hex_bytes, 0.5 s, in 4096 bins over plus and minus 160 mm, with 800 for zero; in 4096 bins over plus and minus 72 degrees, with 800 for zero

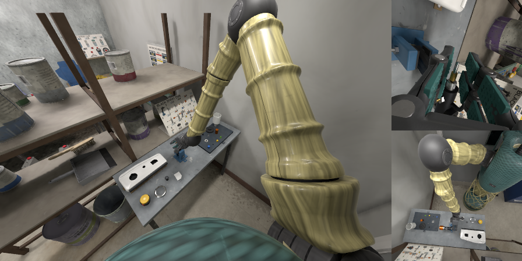R -133 634 578, -51 71 48, -51 -70 49, 20. Base. Head -19 42. Camera 801, 0 67 74, 100 0 0

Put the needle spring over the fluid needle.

78C79362D8187D8700D1C800800800800800
